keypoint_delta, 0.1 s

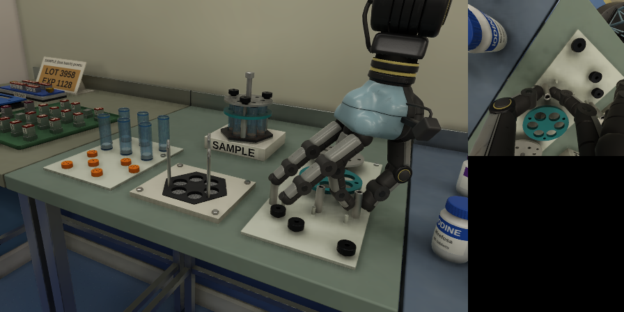R 203 252 482, -7 100 -1, -99 -7 -14, 9, tips 0 -17 176, 30 125 157, 0 15 178, -30 125 157. Camera 295, 2 37 93, 100 -4 0

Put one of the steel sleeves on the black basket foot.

R500500500492500499509501501t500511495i500493506m500482492r500493506
